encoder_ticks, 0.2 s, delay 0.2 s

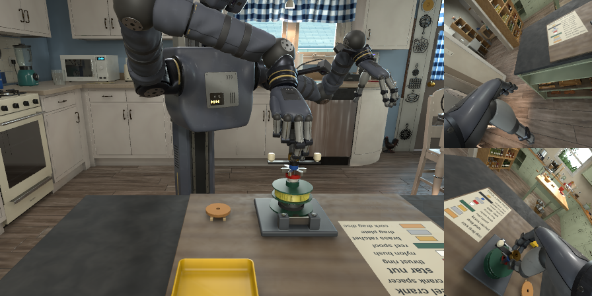R joints 121 21 -116 105 78 -79 107, 551 -80 159, 0 0 -100, 91 -41 0, 19, tips 16 30 124, 24 63 125, 6 64 125, -10 40 59, -21 41 53. L joints -12 71 51 128 80 -97 23, 378 426 211, 0 0 -100, -100 0 0, 96, tips 15 12 123, 21 -106 124, 4 -106 125, -13 -107 122, -28 -104 102. Torso joints 594. Base. Camera 989 -514 344, -83 49 -28, 51 86 0
3423,2288,725,3239,2939,1153,3263,19,16,30,124,24,63,125,6,64,125,-10,40,59,-21,41,53,1907,2858,2627,3505,2964,940,2310,96,15,12,123,21,-106,124,4,-106,125,-13,-107,122,-28,-104,102,594,0,0,2048

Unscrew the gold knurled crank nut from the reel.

3396,2458,742,3284,2951,1463,2681,4,16,43,120,23,57,123,6,58,123,-10,42,56,-21,42,51,1906,2856,2628,3506,2962,939,2308,96,15,12,123,21,-106,124,4,-106,125,-13,-107,122,-28,-104,102,594,0,0,2048
